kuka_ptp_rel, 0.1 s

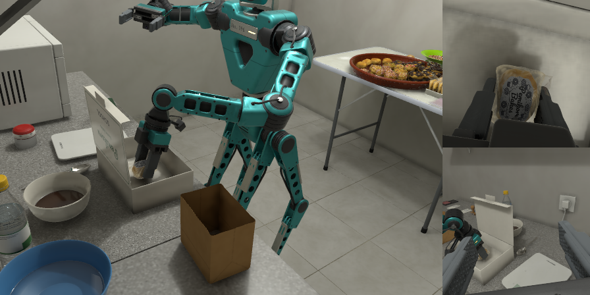R joints 59 70 -46 141 40 -35 -136, 438 -119 336, 76 65 -7, 65 -75 13, 94. L joints 61 37 -57 80 -127 83 -145, 598 247 35, 34 1 -94, 2 -100 0, 47. Torso joints 213. Camera 975 1134 647, -51 -71 -49, -83 56 5

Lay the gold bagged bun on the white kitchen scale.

L: PTP_REL {A1 1.28, A2 0.35, A3 0.34, A4 1.32, A5 0.84, A6 1.94, A7 0.55}
L: GRIP(44.9)
